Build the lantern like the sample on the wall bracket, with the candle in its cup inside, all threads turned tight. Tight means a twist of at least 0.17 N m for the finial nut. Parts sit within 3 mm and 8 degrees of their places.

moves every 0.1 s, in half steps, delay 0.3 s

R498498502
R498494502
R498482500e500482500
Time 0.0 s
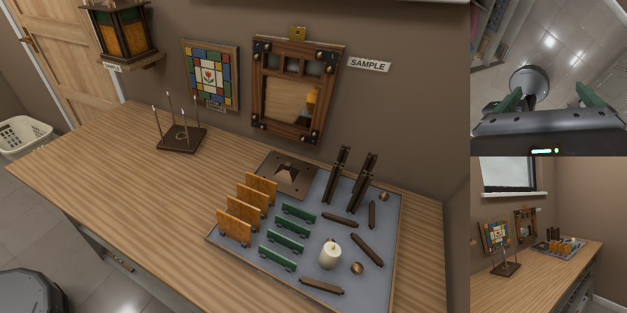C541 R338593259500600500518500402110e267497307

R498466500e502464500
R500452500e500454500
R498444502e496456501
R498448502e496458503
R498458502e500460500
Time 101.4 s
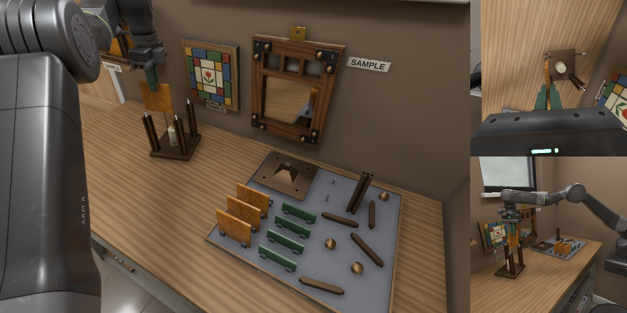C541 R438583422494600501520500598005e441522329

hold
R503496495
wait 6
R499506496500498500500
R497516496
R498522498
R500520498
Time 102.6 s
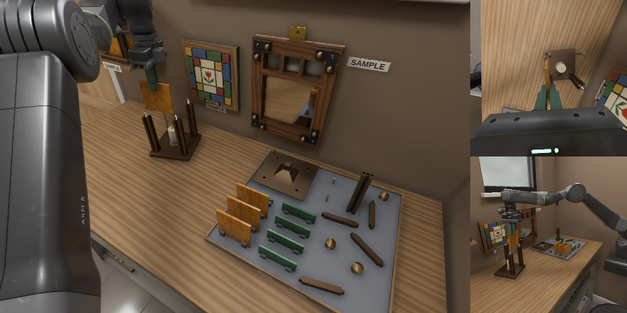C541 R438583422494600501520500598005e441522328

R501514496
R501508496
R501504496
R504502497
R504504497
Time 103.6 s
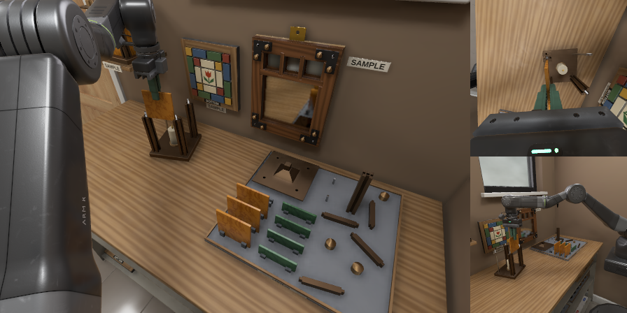C541 R438590422494600501520501598005e441523329

R497508496499500494500
R495520497498500490500
R495534497498500492500
R497544496
R501556496
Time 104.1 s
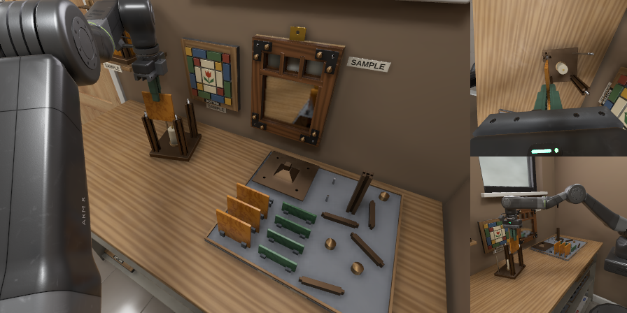C541 R438592422497600500520500598005e441523329

R501564496
R502568498
R500568498
R500566498
R501564496
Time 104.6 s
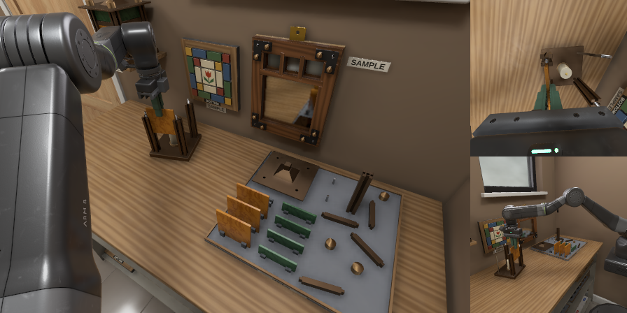C541 R437607422500600500520500598005e439527331

R501552496
R501538496
R501522496
R502510498
hold
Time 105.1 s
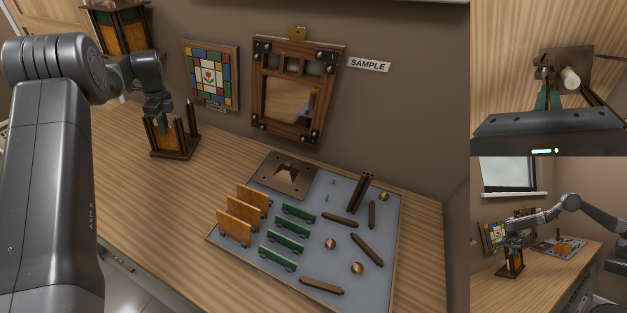C541 R437624422499600500520500598005e438534334

hold
R500500498500500500511
hold
hold
hold
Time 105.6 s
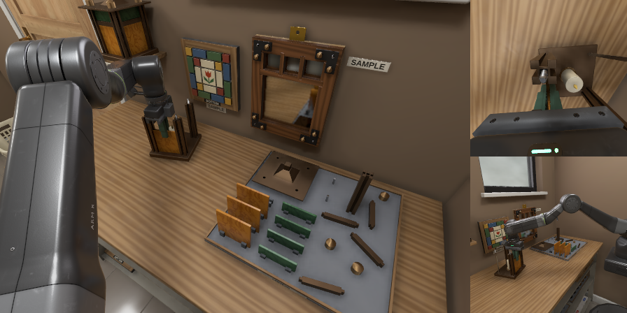C541 R437626422500600500520501598005e438535335

hold
hold
R501496496
hold
hold
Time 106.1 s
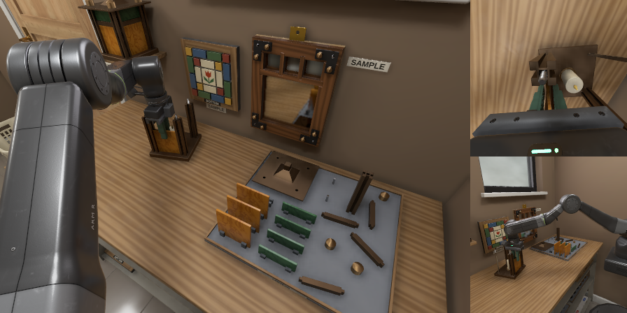C541 R437627422500600499520501598016e438536335

hold
R500480498
R502458498502500500511
R505424495502504500500
R512400491500510500500
R539392480500518500500
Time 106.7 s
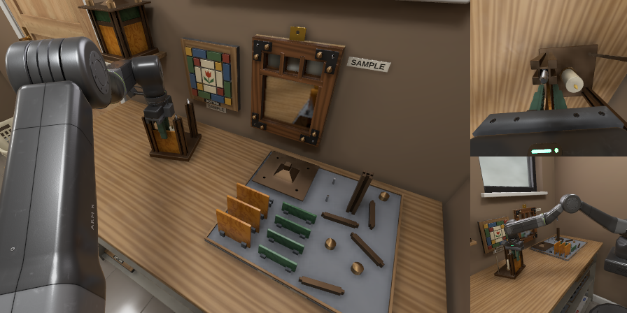C541 R437626422500600499520501598016e438535335

R566402466500528500500
R593424454500536500500
R610450449500542500500
R617474445498544500500
R618486441498544500500
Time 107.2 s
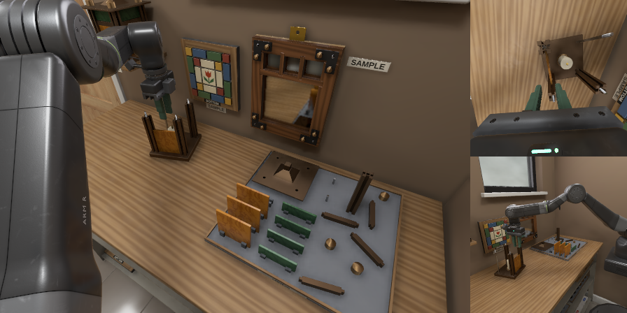C541 R443604420500600500529500596027e443521328

R620494440500542500500
R620496440500540498500
R621498442500542498500
R619498443500542500500
R621498442500542500500
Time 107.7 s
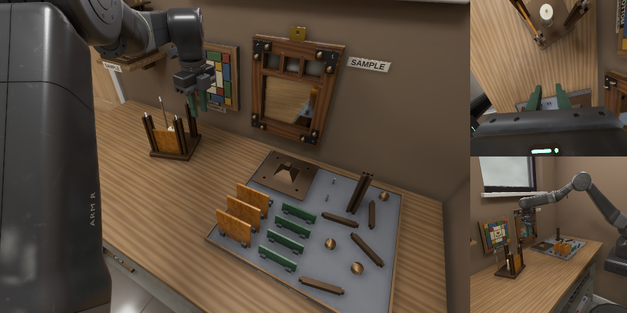C541 R476595404499600500567500575027e459506318

R621498442500544500500
R621498442500544498500
R620498440500542498500
R619500443500542500500
R619500443500542500500
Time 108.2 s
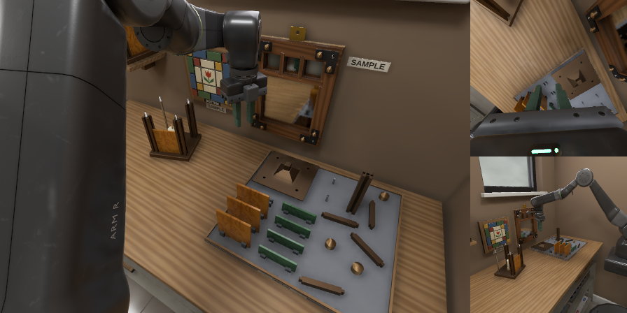C541 R508595390499600500590500543027e474501310

R619500443500540498500
R619498443500538498500
R619498443500536500500
R619500443500536500500
R619504443500536500500
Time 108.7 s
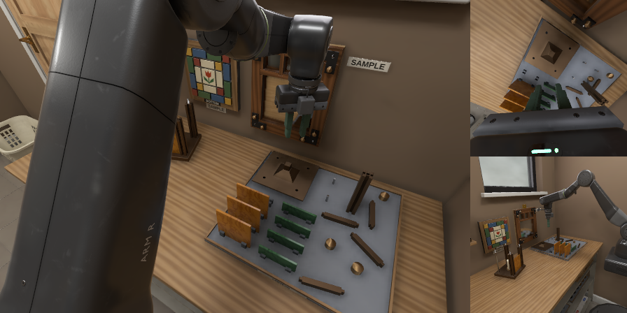C541 R540595375500600500600500505027e489501305

R617512443500534498500
R615526445500530498500
R608542447500526500500
R587570457500516500500
R563596469
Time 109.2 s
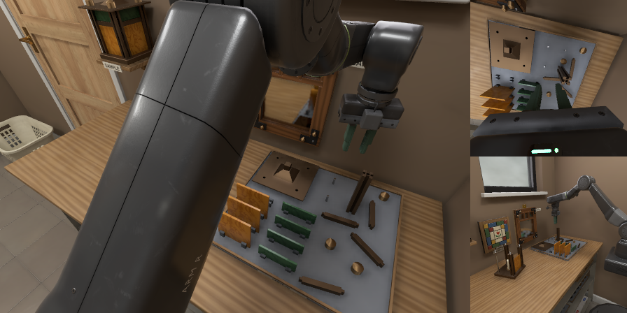C541 R570596361499600500597501475027e507507301

R533616483
R511620494500500498500
R498608500
R496586501
R496558499
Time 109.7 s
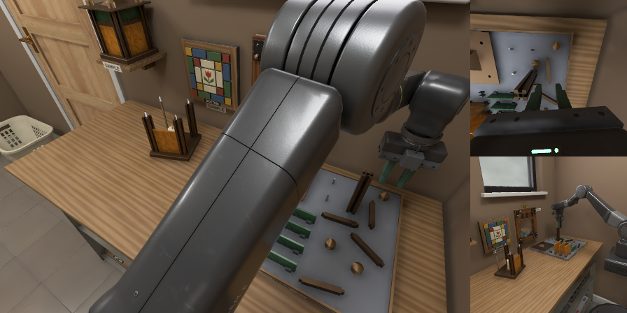C541 R594617350499600500592501460027e523522302

R495554497
R497556496
R499556494
hold
hold
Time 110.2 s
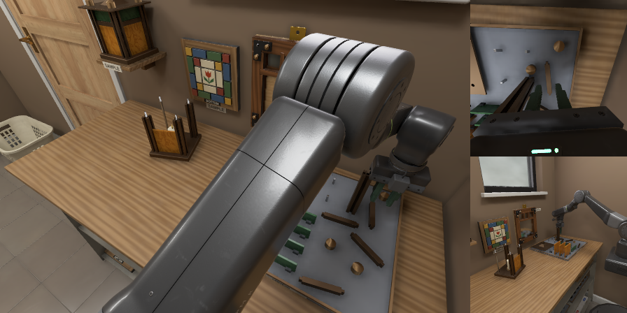C541 R594632350497600502592503460027e527530305

R501542494
R501526494
R499508496
R499486496
R499460496
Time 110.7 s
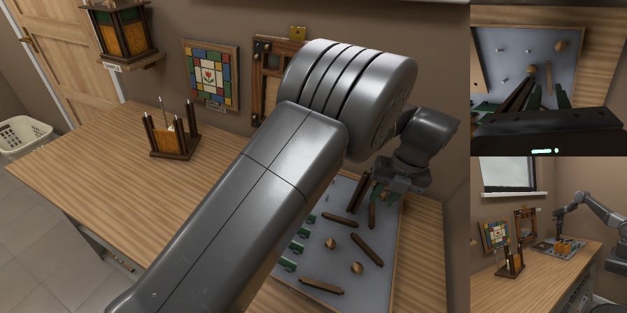C541 R594632350495600503591506460027e528531305

R500434498
R498420498
R498418498
R498422498
R498430498
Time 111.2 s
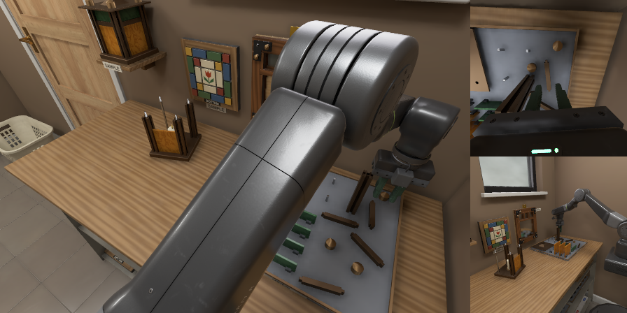C541 R594625350499600500592501460027e524526304

R496450501
R498468500
R498486498
R498494498
hold
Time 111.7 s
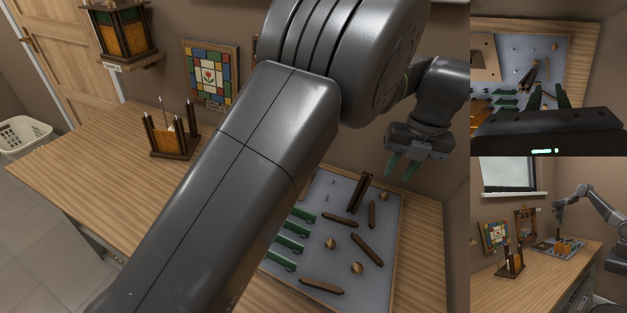C541 R594607350500600500592500460027e521518301

hold
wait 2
R496500501
R494500501
hold
hold
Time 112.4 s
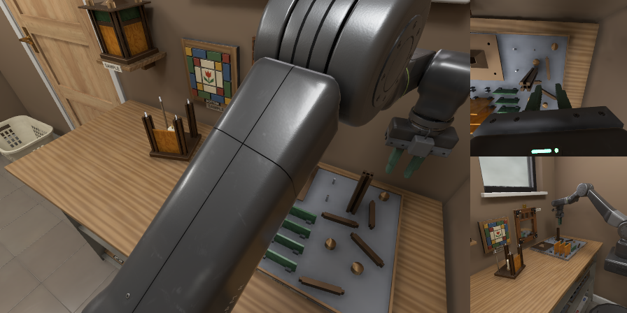C541 R594605350500600500592500460027e520517300

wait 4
R485498505502504500511
R469500510504508497500
R453498518507512494500
R445498522509516494500
R453496518509514496500
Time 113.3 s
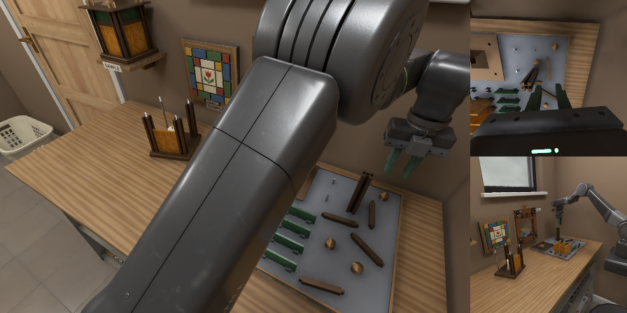C541 R593605351500600500591500459027e520517300

R469498510506508499500
R484500503502504500500
hold
hold
hold
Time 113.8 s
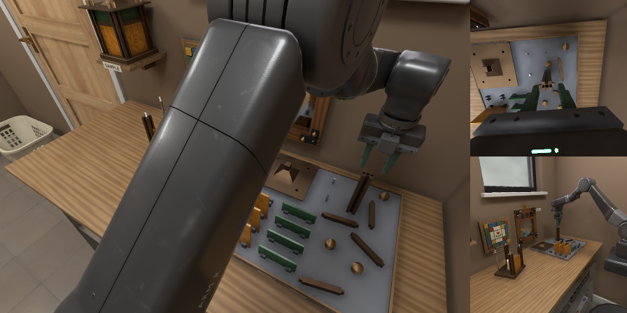C541 R582605355504600506586500450038e512509299

hold
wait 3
R498510500500498500500
R498524500
R500544500
R500556498
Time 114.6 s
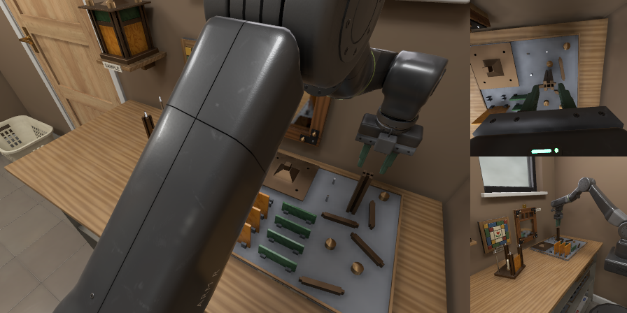C541 R581605355504600507586500449038e511509299

R498560498
R498552498
R498538498
R498524498
R498512498
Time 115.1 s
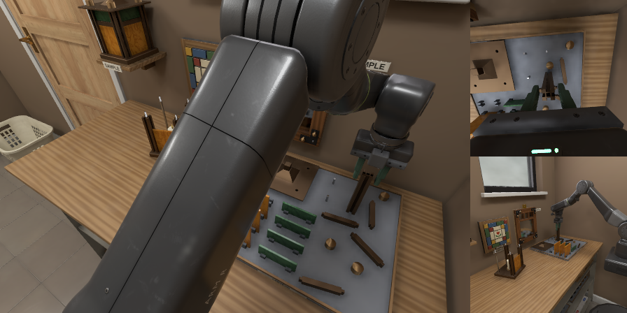C541 R581616356504600506586500449038e514513302

R498504498
hold
hold
R498498500500500500462
hold
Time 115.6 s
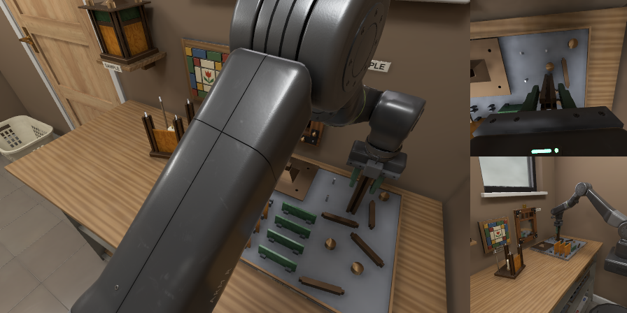C541 R581624355504600507586500449038e515516304

hold
hold
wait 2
R500482498
R498464498
R497432496
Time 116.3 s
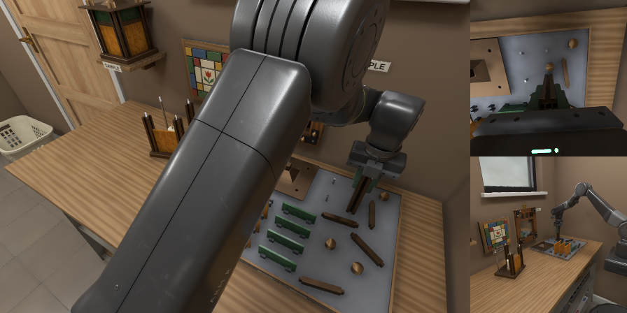C541 R581624356504600506586500449024e515516304

R493410493
R477412478
R462436463
R459476459
R464510467
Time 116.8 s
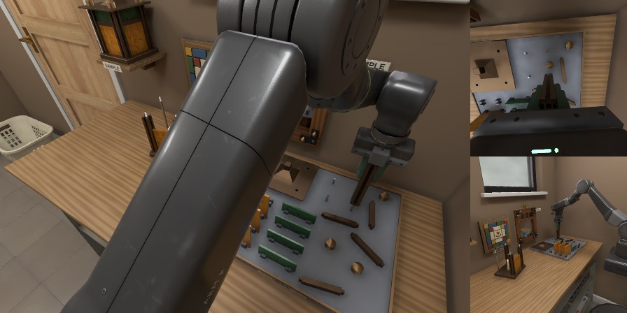C541 R581611355504600507586500449024e512510301

R478528480
R490524492
R497514496
hold
hold
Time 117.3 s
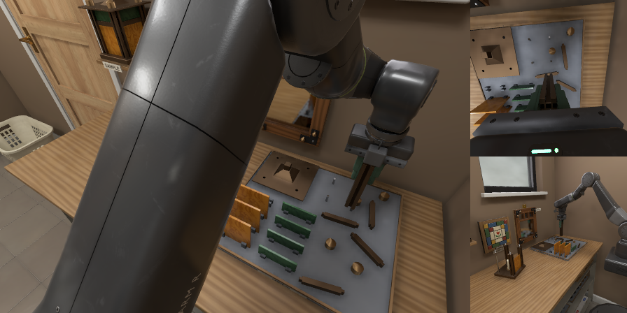C541 R572607347504600507586500449024e506501294

hold
hold
B500501500
B500507500
B500519500
B500534500
